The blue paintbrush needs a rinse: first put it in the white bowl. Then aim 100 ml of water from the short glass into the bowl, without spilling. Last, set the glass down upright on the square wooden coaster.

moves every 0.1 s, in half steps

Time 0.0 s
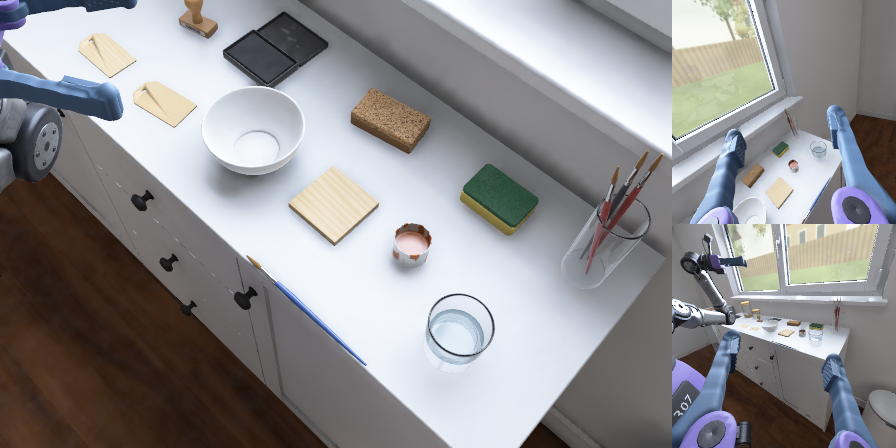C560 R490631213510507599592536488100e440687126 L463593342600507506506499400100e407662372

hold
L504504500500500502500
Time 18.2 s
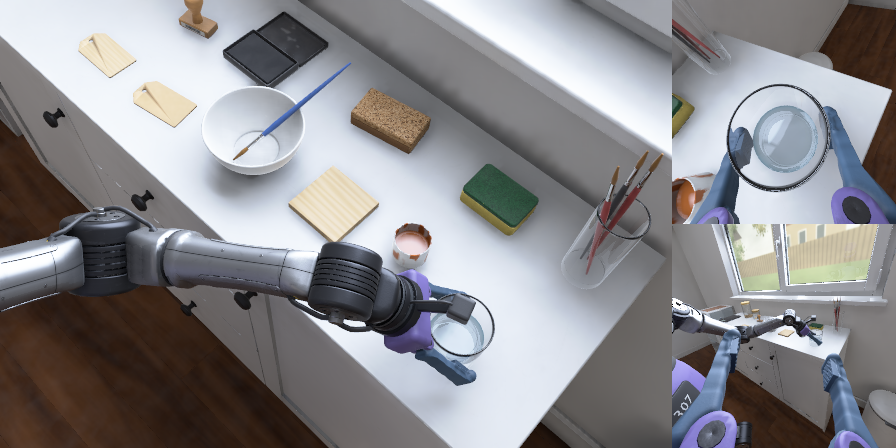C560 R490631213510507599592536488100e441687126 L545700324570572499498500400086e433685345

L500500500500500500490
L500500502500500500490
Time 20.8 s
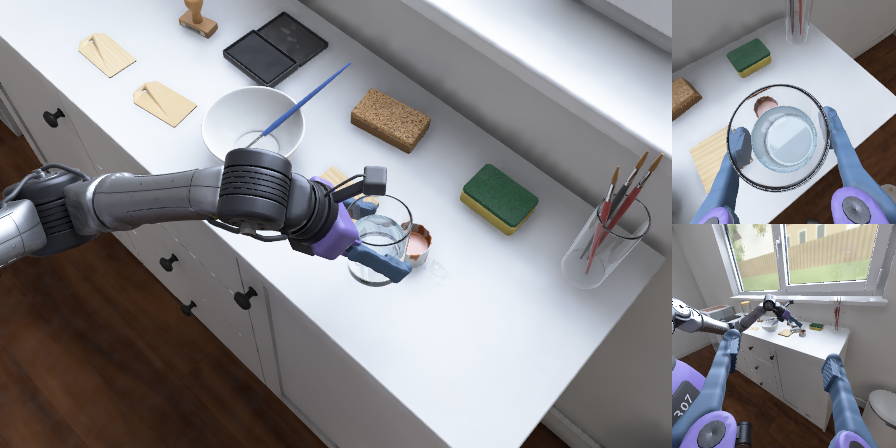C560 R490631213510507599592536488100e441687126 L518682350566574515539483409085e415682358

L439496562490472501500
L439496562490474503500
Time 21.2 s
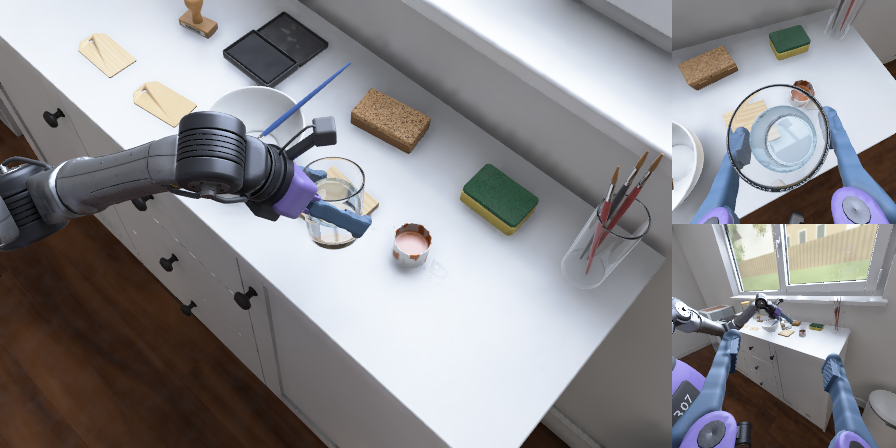C560 R490631213510507599592536488100e440687126 L504681363562576521556477421085e404683361

L439490560490472501500
L445490555490474503500
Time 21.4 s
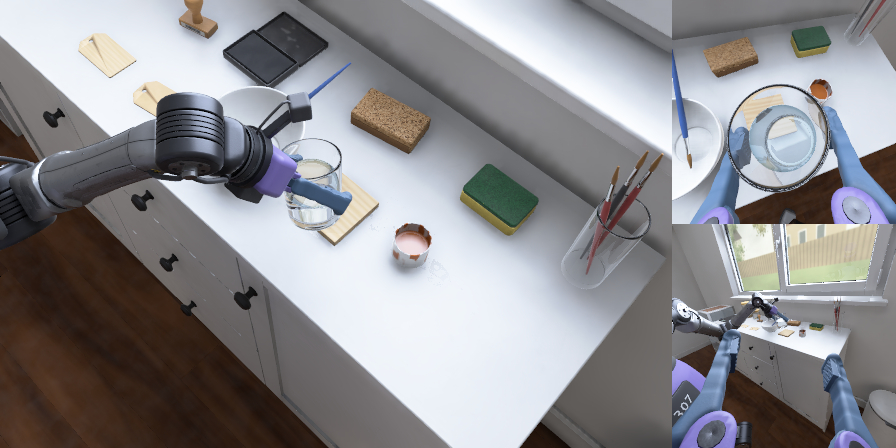C560 R490631213510507599592536488100e440687126 L497680370559577525564474428085e399683361

L450490549492478503500
L460490542494480503500
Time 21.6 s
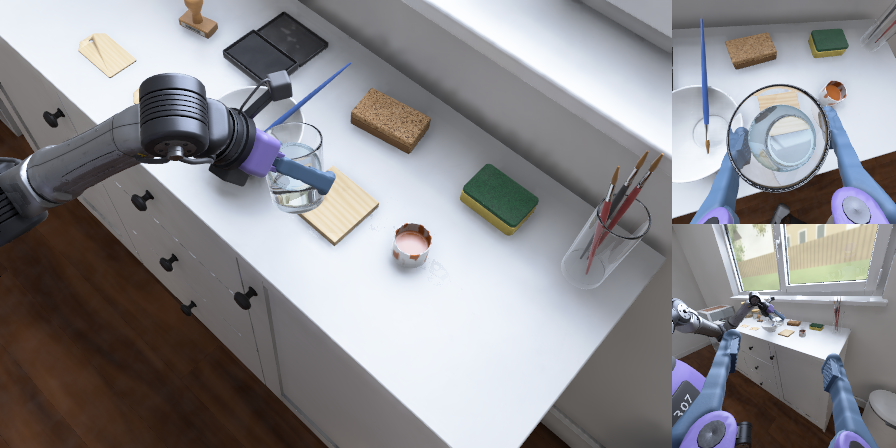C560 R490631213510507599592536488100e440687126 L492679375556578527570472435085e396683361

L467490533494484501500
L476494522496490500500
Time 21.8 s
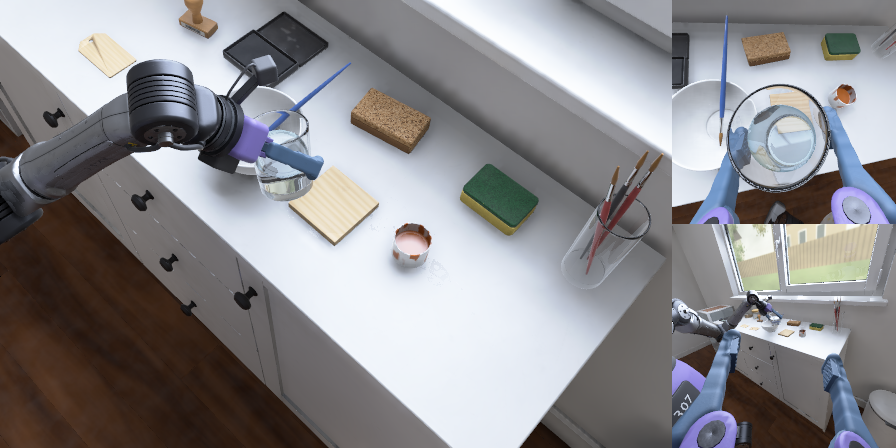C560 R490631213510507599592536488100e440687126 L488678379555579529574470440085e395684361

L485496513498494500500e490496505
L493496507e493492507
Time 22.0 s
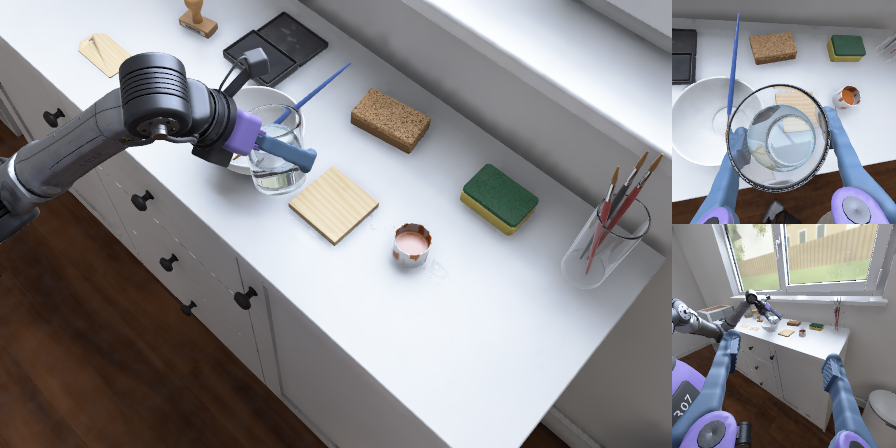C560 R490631213510507599592536488100e441687126 L486678381554579529576470442085e394684361

hold
hold
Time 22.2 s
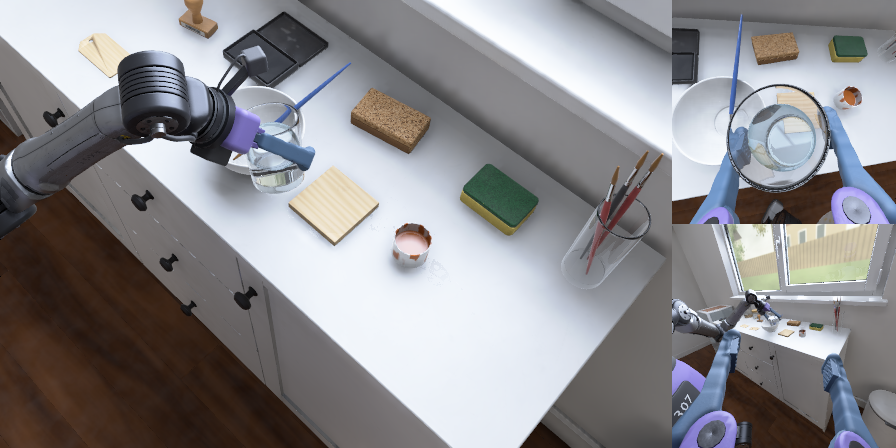C560 R490631213510507599592536488100e441687126 L486678381554579530576470442085e393683361

hold
L500498498490500497500
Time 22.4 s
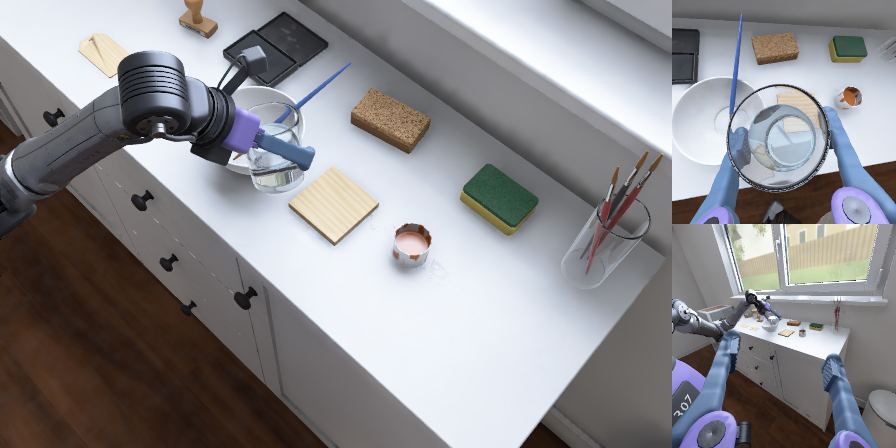C560 R490631213510507599592536488100e441687126 L486678381554579530576470442085e393683361

L500498498477500492500
L500504500471500491500
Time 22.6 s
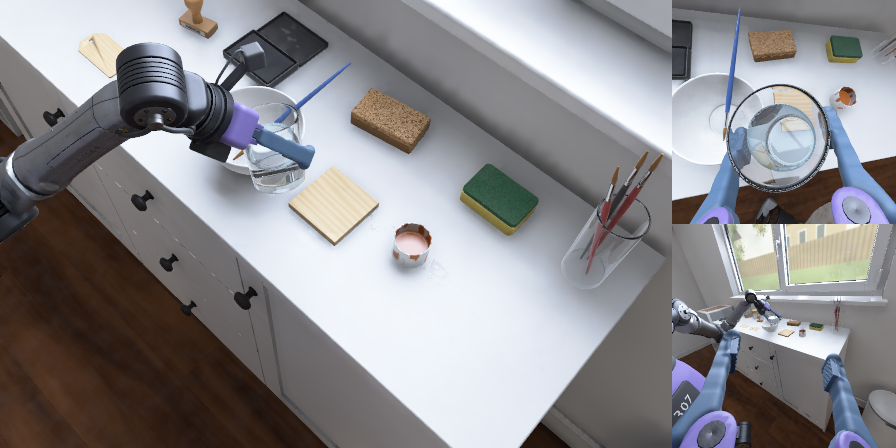C560 R490631213510507599592536488100e441687126 L486678381556580523575463445085e394685360

L498512500469500489500
L498514500469500489500
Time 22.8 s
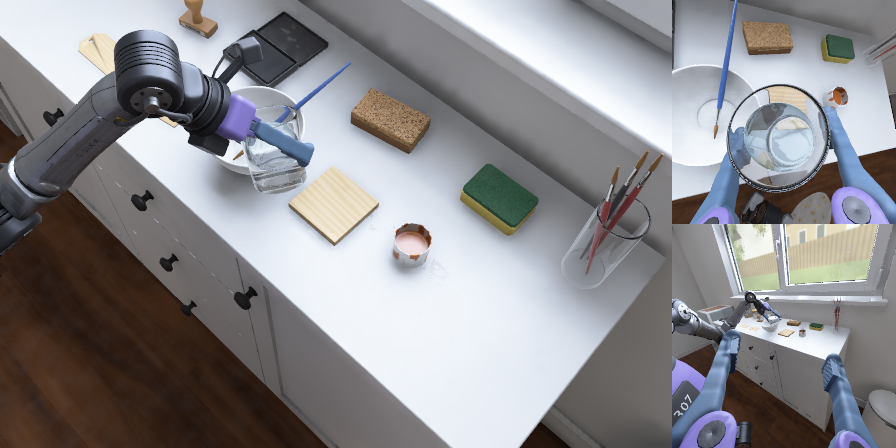C560 R490631213510507599592536488100e440687126 L486679381560579513573454450085e394687358

L498512500469498489500
L500506500469498489500
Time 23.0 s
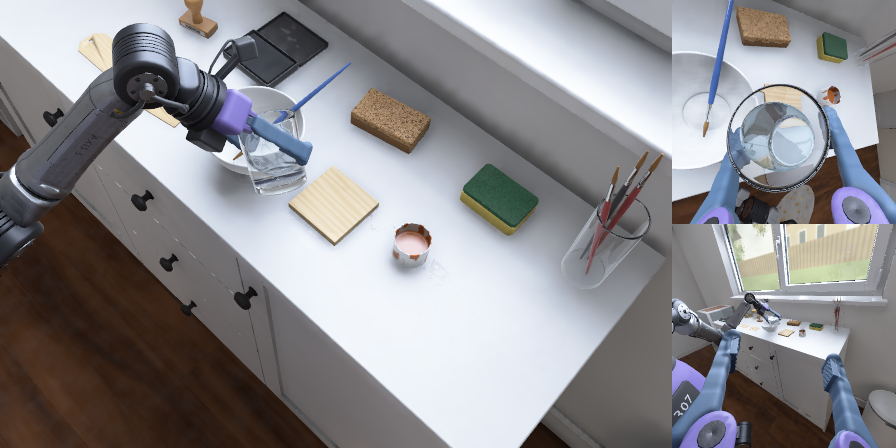C560 R490631213510507599592536488100e440687126 L486681381563578504571445456085e395690355

L500502500469500487500
L498500502471500489500
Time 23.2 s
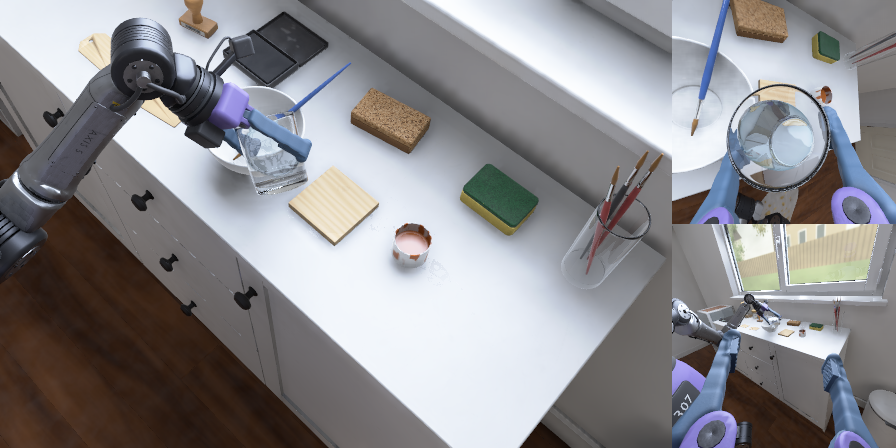C560 R490631213510507599592536488100e440687126 L486681381567574495568436464085e396692353

L498496502475500490500
L498494500479500492500
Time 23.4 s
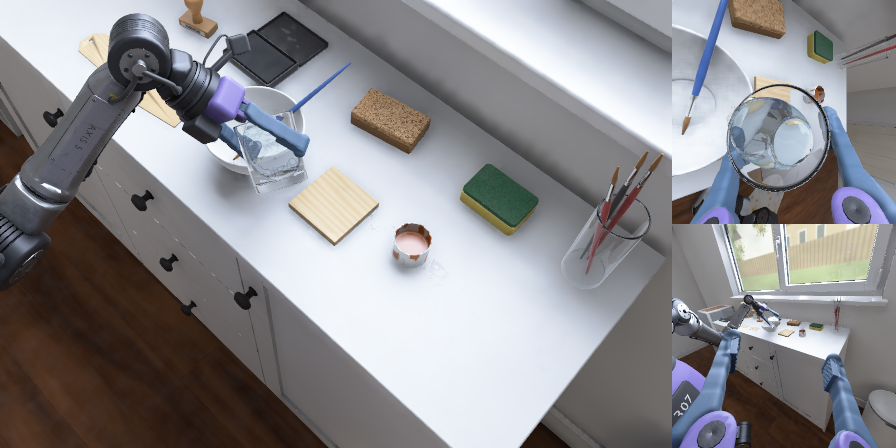C560 R490631213510507599592536488100e440687126 L486681381570570488565430470085e397693352

L498494500483500493500
L498496500488500495500
